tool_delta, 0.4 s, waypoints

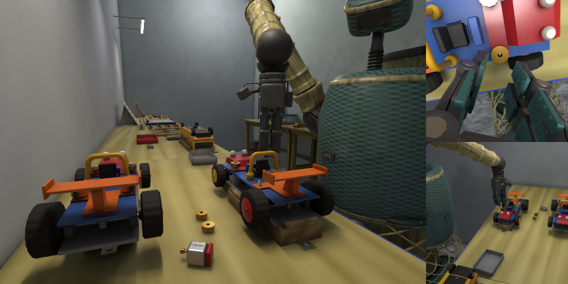R 143 109 579, -1 100 0, 17 0 99, 32. Camera 246, 0 18 98, 100 0 0

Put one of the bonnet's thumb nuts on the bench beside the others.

R498500511500500487500
